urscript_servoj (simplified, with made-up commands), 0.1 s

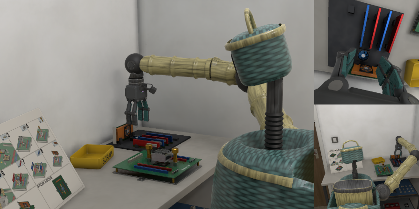R joints 127 49 52 68 -65 -92 13, 847 -531 103, -1 1 -100, 2 100 1, 67. Torso joints 404. Base. Camera -400 1155 642, 55 -81 -22, -83 -56 -3
servoj([2.2192, 0.8555, 0.9152, 1.1857, -1.1338, -1.6124, 0.2182])
rq_move(104)
set_torso([0.404])
set_base([0.000, 0.000, 0.0000])

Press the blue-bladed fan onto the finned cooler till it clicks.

servoj([2.1756, 0.8615, 0.9104, 1.1848, -1.1501, -1.5604, 0.1490])
set_torso([0.406])
